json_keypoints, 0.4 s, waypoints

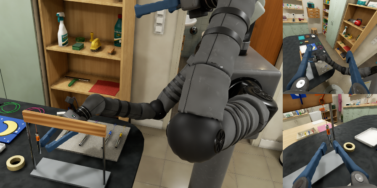R 687 144 102, 61 75 -27, 78 -63 0, 24. L 336 116 598, 66 -66 -36, -71 -70 -1, 124. Camera 406 856 740, -6 -87 -49, -100 2 7
{"right": {"points": [613.9, 54.0, 134.8, 669.5, 157.7, 102.5, 703.8, 129.9, 102.4]}, "left": {"points": [257.5, 195.9, 641.3, 284.8, 65.7, 597.9, 387.5, 166.6, 598.7]}}

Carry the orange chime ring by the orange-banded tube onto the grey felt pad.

{"right": {"points": [628.3, 71.7, 124.6, 684.3, 175.1, 92.2, 718.5, 147.2, 92.2]}, "left": {"points": [257.6, 195.8, 641.3, 284.8, 65.6, 597.9, 387.7, 166.4, 598.7]}}
